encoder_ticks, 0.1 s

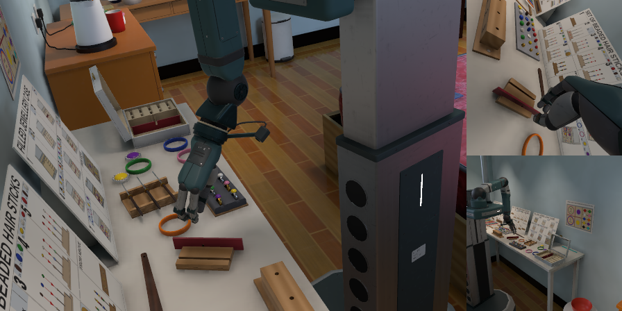R joints -101 71 112 -42 -24, -27 468 81, 22 13 -97, -49 87 0, 13, tips 15 33 124, 21 61 126, 4 61 125. Torso joints 881. Base. Camera -772 773 615, 78 -42 -47, -53 -84 -14
904,2852,3317,1573,1777,13,15,33,124,21,61,126,4,61,125,881,0,0,2048

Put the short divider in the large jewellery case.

903,2852,3315,1575,1778,14,15,32,124,21,61,126,4,62,126,881,46,2,2126
